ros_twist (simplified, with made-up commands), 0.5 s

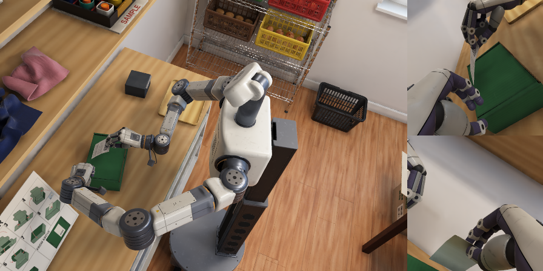R 556 -41 1030, 82 3 -58, 58 3 82, 0, tips 15 43 124, 23 53 125, 6 54 124, -10 43 56, -22 41 51. L 602 120 1002, 1 -24 -97, -5 97 -24, 20, tips 15 -29 124, 23 -64 125, 6 -64 125, -10 -40 66, -21 -39 59. Base. Camera 275 860 2366, -7 -61 -79, -98 -9 15

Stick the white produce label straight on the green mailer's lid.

right_twist: {linear: {x: -0.006, y: -0.001, z: -0.061}, angular: {x: 0.00, y: 0.02, z: 0.00}}
right_gripper: {position: 0.000}
right_thumb: {thumb_x: 0.000, thumb_y: 0.000, thumb_z: 0.000}
right_index: {index_x: 0.000, index_y: 0.000, index_z: 0.000}
right_middle: {middle_x: 0.001, middle_y: 0.002, middle_z: 0.001}
right_ring: {ring_x: 0.000, ring_y: 0.000, ring_z: 0.000}
right_little: {little_x: 0.000, little_y: 0.000, little_z: 0.000}
left_twist: {linear: {x: 0.000, y: 0.000, z: 0.000}, angular: {x: 0.00, y: 0.00, z: 0.00}}
left_gripper: {position: 0.020}
left_thumb: {thumb_x: 0.000, thumb_y: 0.000, thumb_z: 0.000}
left_index: {index_x: 0.000, index_y: 0.000, index_z: 0.000}
left_middle: {middle_x: 0.000, middle_y: 0.000, middle_z: 0.000}
left_ring: {ring_x: 0.000, ring_y: 0.000, ring_z: 0.000}
left_little: {little_x: 0.000, little_y: 0.000, little_z: 0.000}
cmd_vel: {linear: {x: 0.000, y: 0.000}, angular: {z: 0.000}}
